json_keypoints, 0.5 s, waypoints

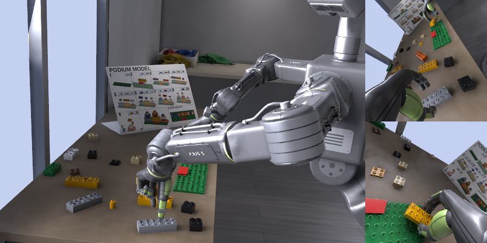R 478 -114 790, -1 0 -100, 99 -15 0, 26, tips 15 26 124, 24 67 125, 6 67 125, -10 42 56, -22 41 51. L 366 371 802, 1 -1 -100, -63 77 -1, 45, tips 15 -17 124, 23 -77 126, 7 -77 125, -10 -40 66, -21 -39 59. Base. Camera -63 1215 1293, 40 -88 -27, -90 -43 6
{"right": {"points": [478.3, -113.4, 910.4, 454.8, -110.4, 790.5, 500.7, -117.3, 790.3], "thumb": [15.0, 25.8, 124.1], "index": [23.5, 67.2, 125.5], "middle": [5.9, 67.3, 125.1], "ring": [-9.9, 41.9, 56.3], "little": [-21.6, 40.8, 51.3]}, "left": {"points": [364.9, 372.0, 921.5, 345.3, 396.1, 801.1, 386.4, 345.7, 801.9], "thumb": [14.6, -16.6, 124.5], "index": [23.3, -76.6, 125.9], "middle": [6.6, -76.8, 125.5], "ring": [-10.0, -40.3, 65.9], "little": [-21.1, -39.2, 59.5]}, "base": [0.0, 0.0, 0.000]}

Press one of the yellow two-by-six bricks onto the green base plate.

{"right": {"points": [428.0, -16.0, 908.4, 412.0, -20.6, 788.5, 442.2, -11.7, 788.2], "thumb": [16.9, 42.9, 119.7], "index": [22.5, 57.6, 123.1], "middle": [5.6, 58.6, 122.1], "ring": [-9.4, 40.9, 57.0], "little": [-20.9, 40.1, 51.8]}, "left": {"points": [364.9, 372.0, 921.0, 344.4, 395.5, 800.7, 385.7, 345.8, 801.3], "thumb": [14.6, -17.0, 124.7], "index": [23.3, -76.3, 124.9], "middle": [6.6, -76.5, 124.7], "ring": [-10.1, -40.6, 65.3], "little": [-20.9, -39.3, 59.2]}, "base": [0.5, -0.2, 0.001]}
